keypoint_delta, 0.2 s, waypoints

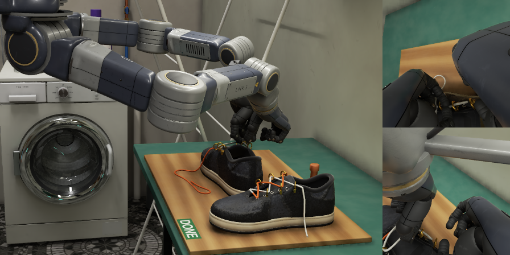R 172 404 1408, -29 91 29, 78 5 63, 9, tips 18 30 106, 18 64 108, 7 43 74, -10 40 66, -21 39 60. L 132 423 1450, -31 92 -26, -62 -40 -67, 0, tips 18 -38 107, 19 -51 108, 7 -45 63, -10 -43 56, -22 -42 51. Base. Camera 526, 1 25 97, 100 -3 0

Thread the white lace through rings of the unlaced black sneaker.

R512501515477496462481506469t500500501i500501500m500500499r500500499l500500500 L501508511500486470498490469t501491495i502508495m500500500r500500500l501501501 B500500500
